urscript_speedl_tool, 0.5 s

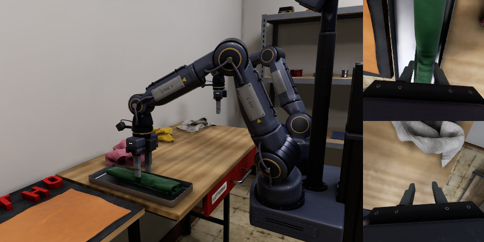R 198 308 1484, 0 100 0, 19 0 98, 40. L -139 370 834, -4 100 -7, 51 8 86, 43. Base. Camera 1219, -1 24 97, 100 3 0

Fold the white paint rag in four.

speedl(in_tool([0.000, 0.000, 0.000, 0.00, 0.00, 0.00]), a=5) # right
rq_move(163) # right
speedl(in_tool([-0.015, 0.005, -0.073, -0.14, 0.00, 0.00]), a=5) # left
rq_move(156) # left
set_base([0.000, 0.000, 0.000])
